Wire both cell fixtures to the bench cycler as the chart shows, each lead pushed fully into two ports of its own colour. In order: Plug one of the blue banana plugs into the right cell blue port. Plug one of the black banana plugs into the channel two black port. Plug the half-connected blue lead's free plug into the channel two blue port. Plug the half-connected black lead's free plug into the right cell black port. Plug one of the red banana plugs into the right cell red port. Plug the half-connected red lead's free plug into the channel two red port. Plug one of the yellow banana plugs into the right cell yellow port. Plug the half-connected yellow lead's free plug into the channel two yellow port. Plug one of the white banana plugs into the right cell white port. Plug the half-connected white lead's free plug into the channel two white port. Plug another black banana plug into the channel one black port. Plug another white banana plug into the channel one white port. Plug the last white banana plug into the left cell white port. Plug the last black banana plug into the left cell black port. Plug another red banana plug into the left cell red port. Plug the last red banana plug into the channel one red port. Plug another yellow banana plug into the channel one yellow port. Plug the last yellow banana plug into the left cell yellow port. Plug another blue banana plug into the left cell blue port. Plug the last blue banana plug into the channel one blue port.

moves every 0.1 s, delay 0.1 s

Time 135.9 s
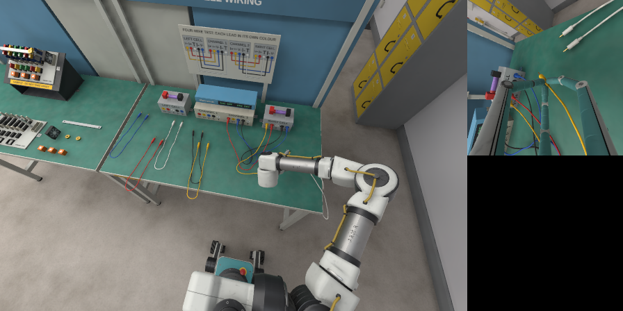C562 R565729374547559566466581452005t500493699i509505700m492504700e598634298

R451496529501491499500
R447498530501491500500e468507519
R447498530501491500500e466505518
R447498530502491500500
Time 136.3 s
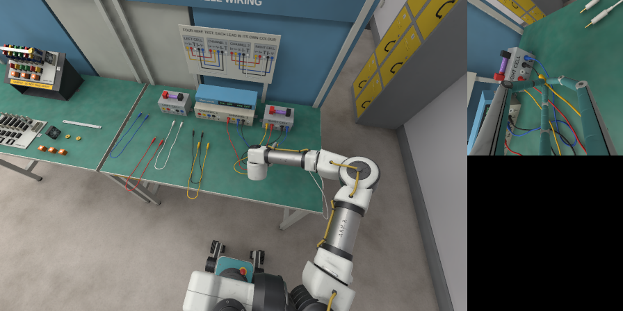C562 R549728384541558570471581450005t500493699i509505700m492504700e588635303

R448499530502491500500
R448499530502491500500
R448498530501491500500e466509513
R448497530501490499500
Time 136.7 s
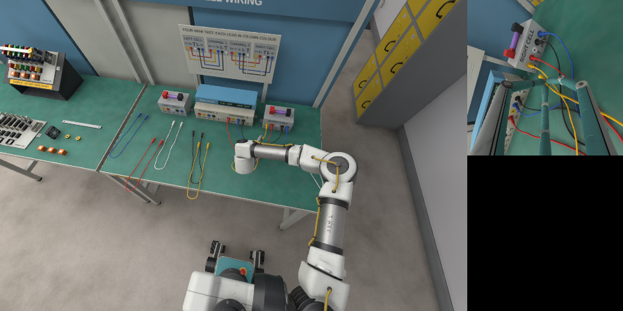C562 R531728395534557575476582448005t500493699i509504700m492504700e576637309

R448498530501490499500
R448498530501490500500m504498498
R448498530502491500500
R448498530502491500500i495499498e464514507
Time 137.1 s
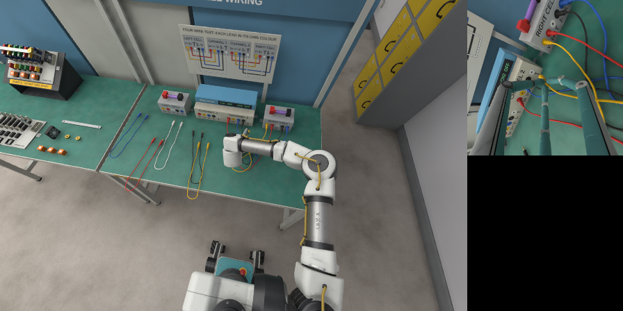C562 R513727405526556579483583447005t500493699i509504700m492504699e564640312

R449499530502491500500m503499499e462514506
R451499530501491500500
R462504526501492500500i496500499
R476509523m504499499
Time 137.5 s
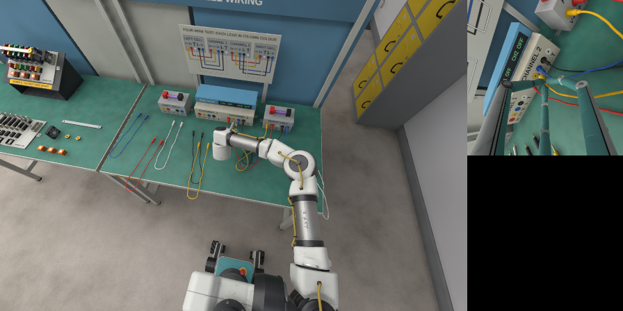C562 R496727416518555581488583446005t500493699i509504699m492504699e551645314

R490515519
R498517516
R501514511
R501507506
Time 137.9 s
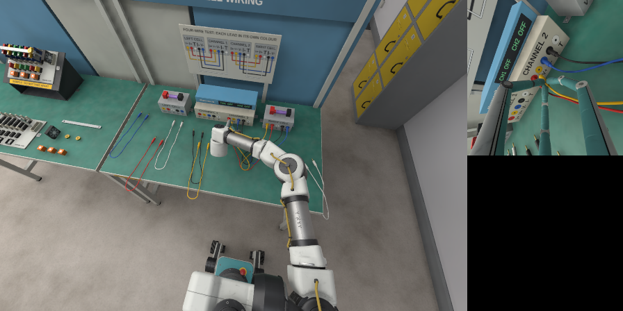C562 R492733423516555582490584446005t500493698i509505699m492504699e545651315

R500502501
hold
Ri497498499m503499499
hold
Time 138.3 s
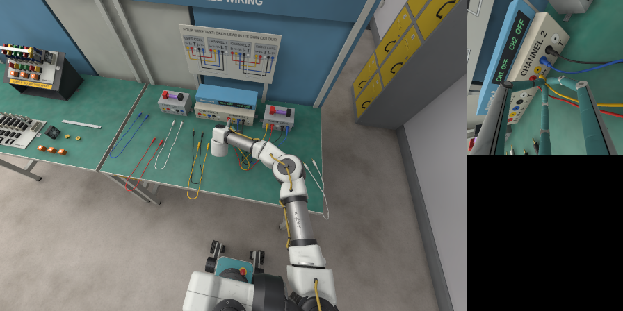C562 R492734424515555582490584446005t500493698i509505699m492504699e544653315

hold
R502499499502501499500
R504500500504502499500
R504500501
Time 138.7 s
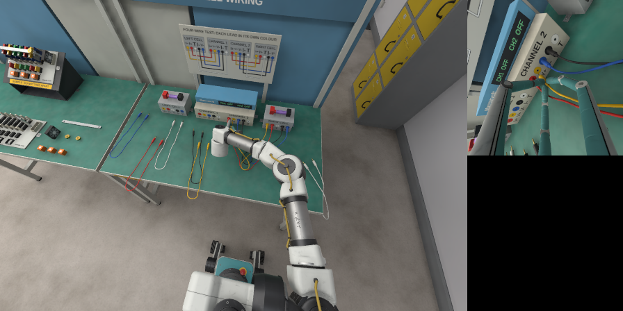C562 R493734424516554583490584447005t500493699i509504699m492504699e544653315

R502500503
R501499506
R501498507
R500498505
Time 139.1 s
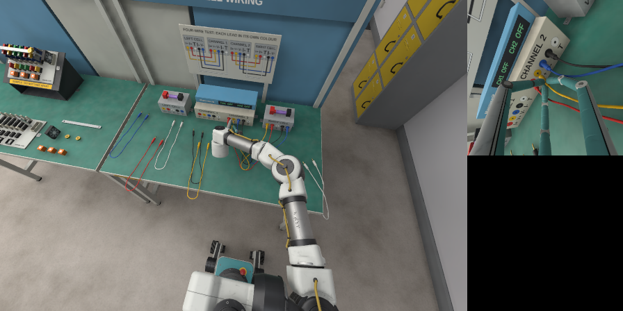C562 R494734426517552584490586449005t500493699i509504699m492504699e544654315

hold
hold
R500498503499499500500t500502499i494498498m505497498
R502497507498499500500t500507497i488494495m511494495
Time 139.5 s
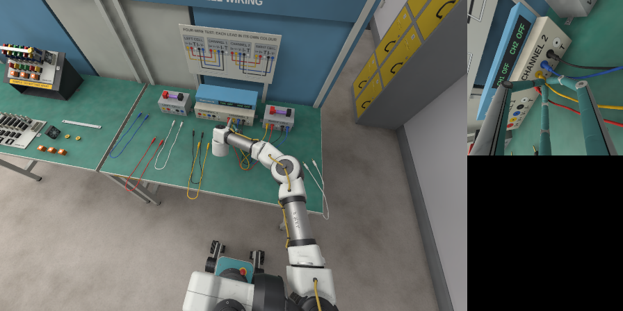C562 R494734427517552584490586449005t500493698i509504699m492505699e543655315

R503496510498499501500t500513495i481490491m518490491
R504496510498499501500t500506499i489494496m511494496
R505497510t500502500i492496497m508496497
R505497509t500501500i491495497m509494497
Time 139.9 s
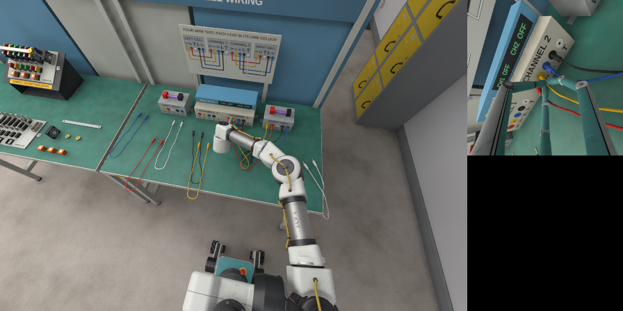C562 R495733429516554583490584447001t500498697i508505699m493505699e544655315

R505498510500500499500i492495497m508494497
R505498511t500500501
hold
hold
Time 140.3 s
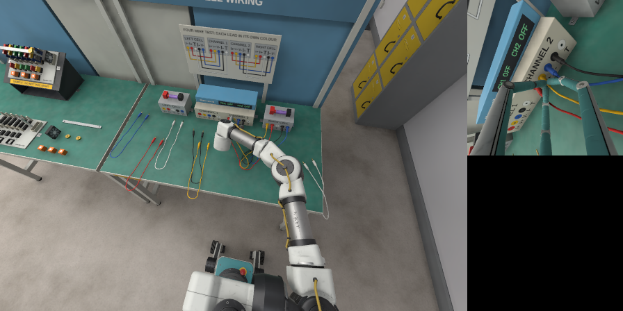C562 R495733431515555582490583446002t500498697i508506699m493507699e544655315

Rt500501499
Ri492493497
hold
R503499505
R503499502
R502500499
R500501497
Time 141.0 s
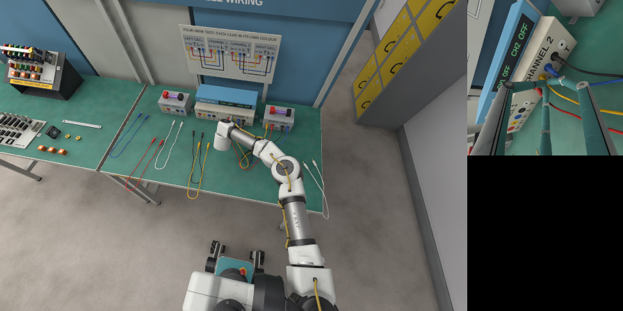C562 R495733431515555582490583446002t500497697i508506699m492506699e543656315

R499501496
R499500496i492495497
hold
hold
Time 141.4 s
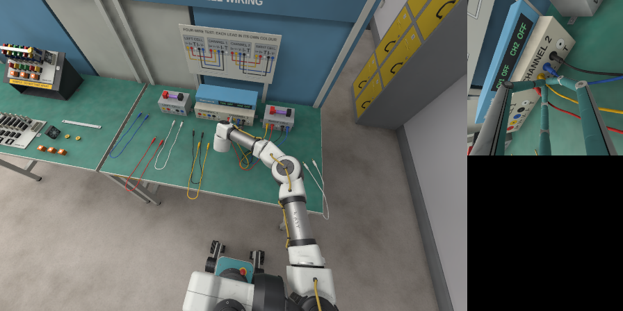C562 R495734430516554582490584446001t500496698i507503699m492503699e544655315

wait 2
Rt500502500i494498498m507497498
R500499498t500497500i499501499m502500499
R499497496t500491501i504504500m496504500
R499493494t500490501i506505501m494505500
R498483488m494506501
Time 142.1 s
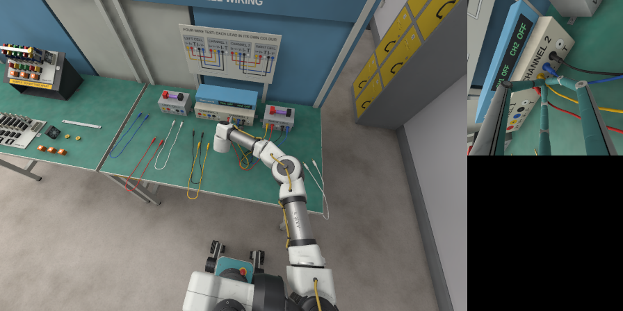C562 R495734429516554582490584446005t500491698i508504698m491503699e544655315

R500473481i503502501m497502501e514477499
R510470469500497500500e532466497
R522473457499494500500e550461493
R533478449499491500500m501500500e566461487
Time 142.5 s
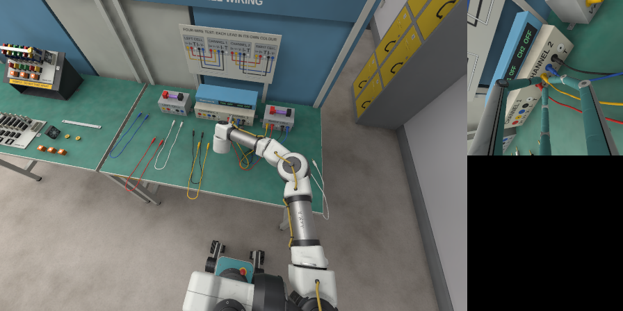C562 R496727424515554583491584447018t500485699i513507699m486508700e549648314

R539480445498490500500e569465482
R540480443498490500500e567467477
R540481443498490500500e566469472
R540481443498490500500e565473467
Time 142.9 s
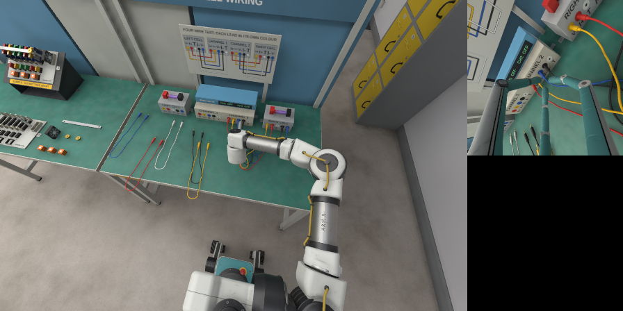C562 R507720407506555583497584445018t500485699i513508699m487508700e572635309

R540481444498490500500e563476463
R539481443498490500500e563478457
R539481444498490499500e561480452
R540481444498490499500e560482446
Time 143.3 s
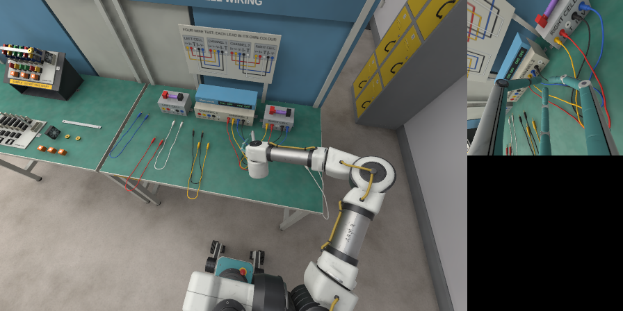C562 R520713387495556583503583444018t500485699i513508699m487508700e593625297

R540481444498490499500e558485440
R539481444498490500500e558488432
R539481444499490500500e562503423
R539481444499490500500e562519415
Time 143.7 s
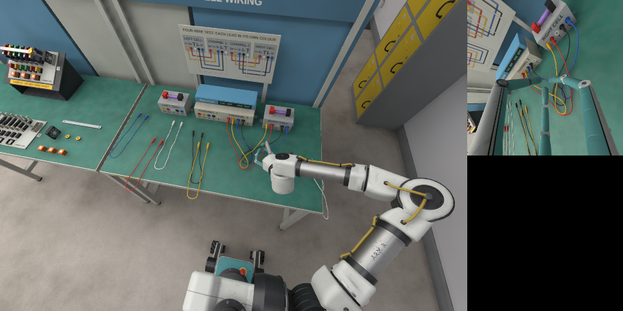C562 R534707369486558581511582443018t500485699i513508699m487508700e614620278

R537482447499490500500e557531411
R524487463e539526434
R511492481499496500500e519517464
hold
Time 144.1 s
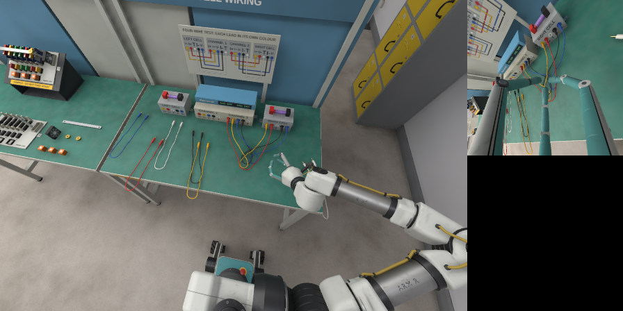C562 R545702353478558578516581444018t500485699i513508699m487508700e633627251

hold
hold
B500499500
B502492500
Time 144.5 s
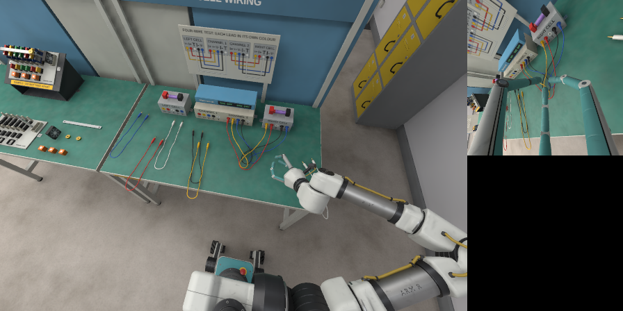C562 R546701351476559577517581444018t500485699i513508699m487508700e633628250

B505480500
B509466500
B513454500
B515444500
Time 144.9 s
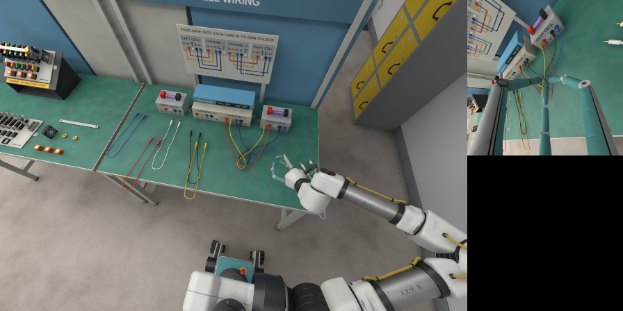C562 R549701350477559577518581444018t500485699i513508699m487508700e639629248

B517439500
B517439500
R499499499 B516442500
B514448500
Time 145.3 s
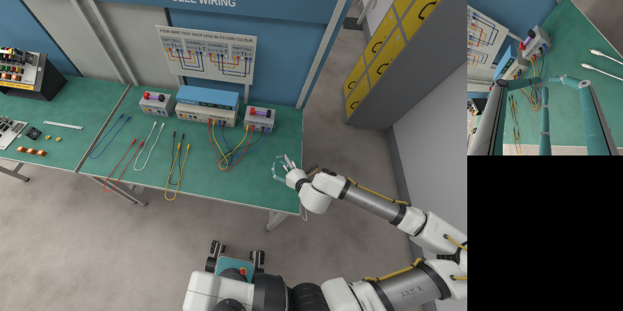C562 R549701351477559577517581444018t500485699i513508699m487508700e639629248

B512457500
B509469500
B505483500
hold
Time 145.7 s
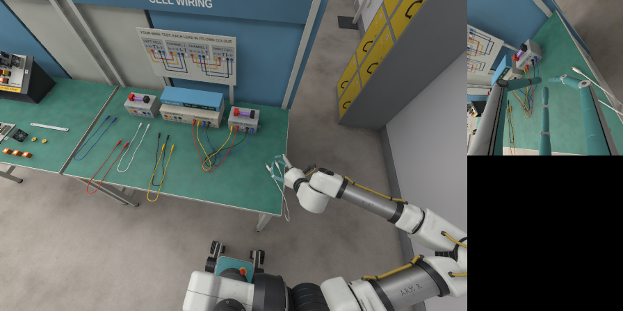C562 R544702351476559577517581444018t500485699i513508699m487508700e630628250

hold
hold
hold
hold
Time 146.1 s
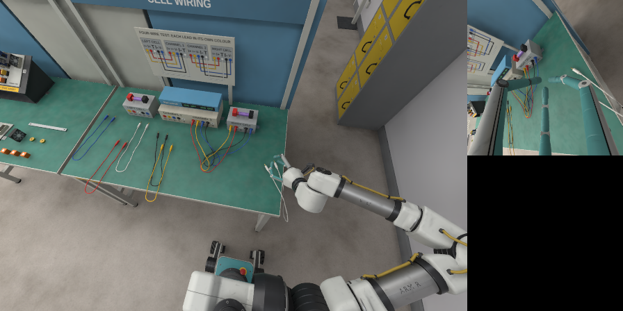C562 R545701351477559577518581444018t500485699i513508699m487508700e632627251

hold
hold
hold
hold
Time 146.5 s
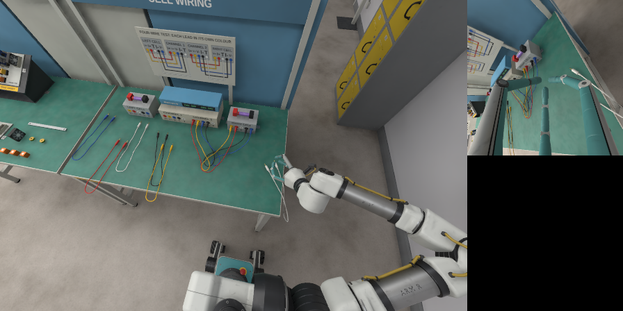C562 R546701351477559577517581444018t500485699i513508699m487508700e633628249

hold
R498502499e506517496
R498509500e512546496
R499519500499500500500e516572495
R500528500e516585495
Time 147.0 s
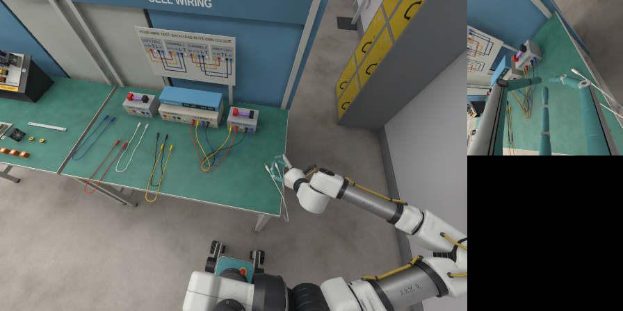C562 R546702351477559577517581444018t500485699i513508699m487508700e635632249

R501534500e512586496
R500534499e509578497
R499530499e507568498
R499527499e505562498
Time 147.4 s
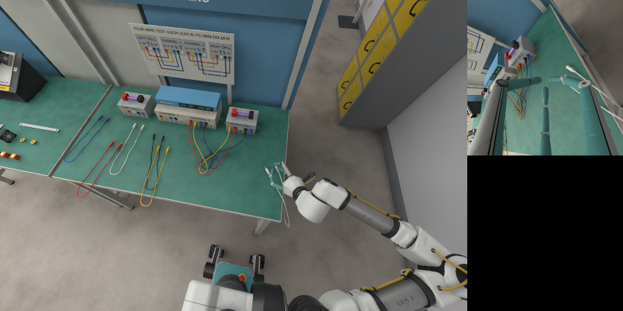C562 R545704342477560576517580442018t500485699i513508699m487508700e637651240

R498525499e504559499
R498521499e503557499
R498512499501500500500e502552500
R498503498e501538498
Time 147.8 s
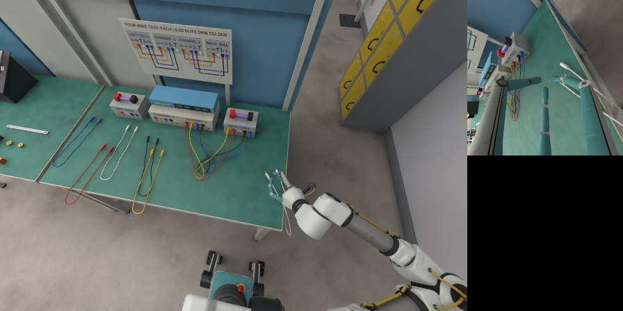C562 R543703330477560577517580443018t500485699i513508699m487508700e636662230

hold
hold
hold
hold
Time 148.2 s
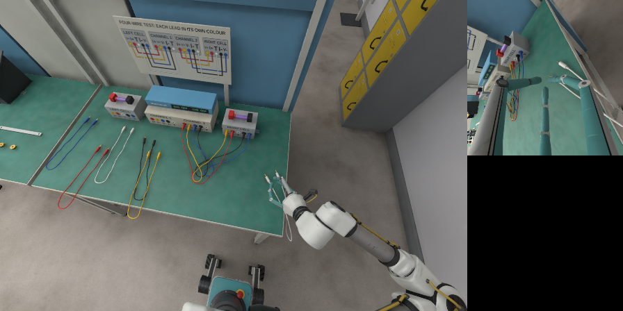C562 R542699325476559577517581443018t500485699i513508699m487508700e635667225

hold
hold
Re502491496
Re503484496
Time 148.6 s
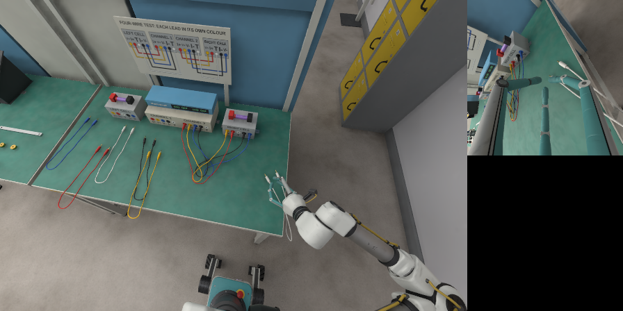C562 R542700325476559577517581443018t500485699i513508699m487508700e635667226

Re504479496
Re503479496
Re503479496
Re502479496
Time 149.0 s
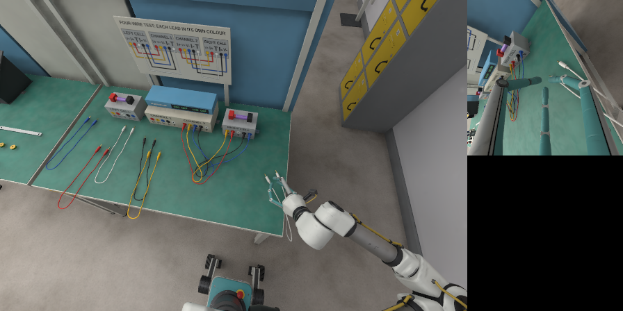C562 R542700325476559577517581443018t500485699i513508699m487508700e636661225

Re502480496
Re501481497
Re501481497
Re501484497
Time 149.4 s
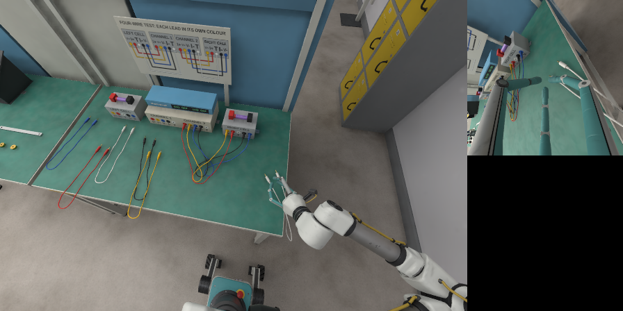C562 R542700325476559577517581444018t500485699i513508699m487508700e636654226

hold
hold
hold
hold
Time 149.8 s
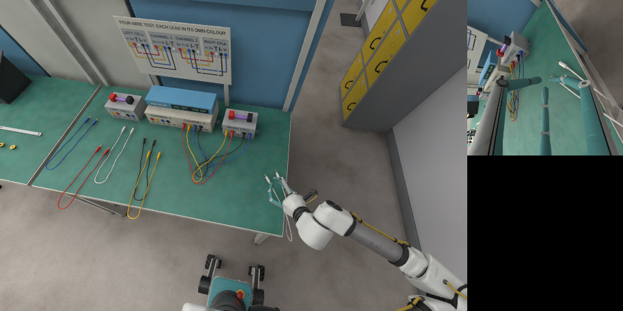C562 R542699324476559577517581443018t500485699i513508699m487508700e636650226

R500512500501498500500
R500526500501496500500
R501537500501494500500
R501537500500494500500e504511488
R501526500500495500500
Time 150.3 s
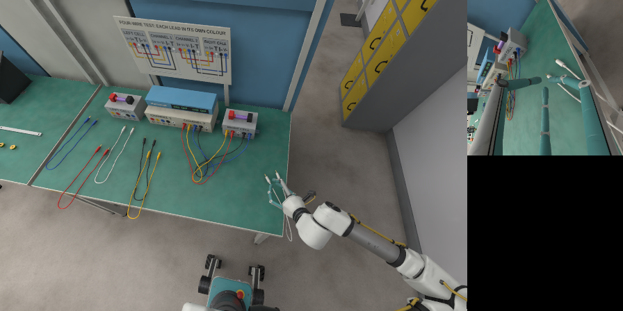C562 R542706325474559577519581445018t500485699i513508699m487508700e636653224

R500513499
hold
R498500499
hold
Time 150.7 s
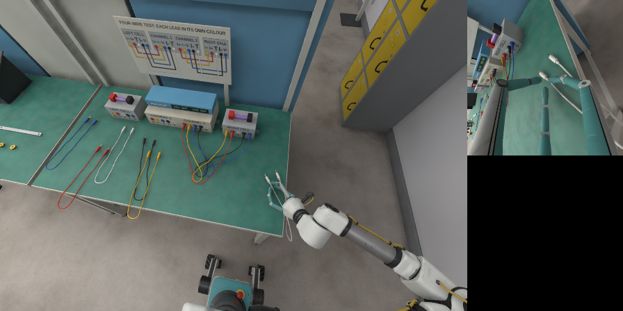C562 R542713325470559575521581446018t500485699i513508699m487508700e637654222

R498500501
R496503507500498500500
R494507514500496500500
R493510518500494500500
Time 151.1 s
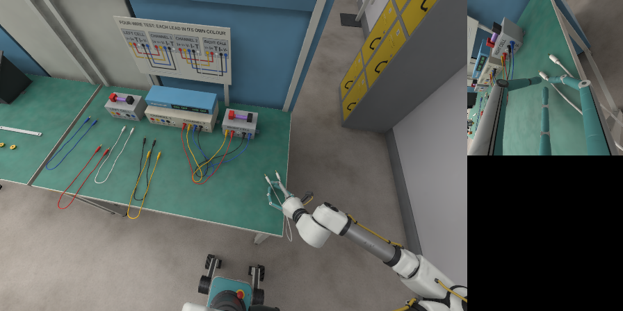C562 R541714326469559575522581446018t500485699i513508699m487508700e637655223

R493511518500494500500
R494510512
R496509507
R497506502
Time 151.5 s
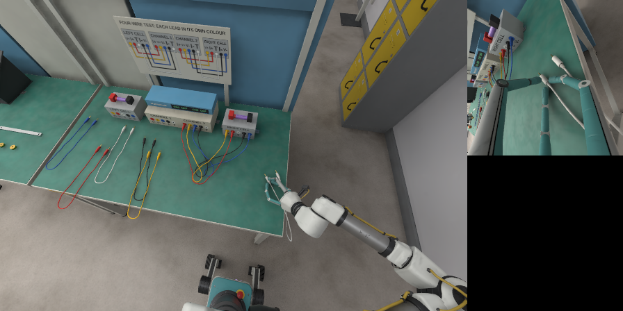C562 R539718331465559573525581447018t500485699i513508699m487508700e635656228

R498503500
hold
Ri500503501m499503501
Ri501504501m499504501
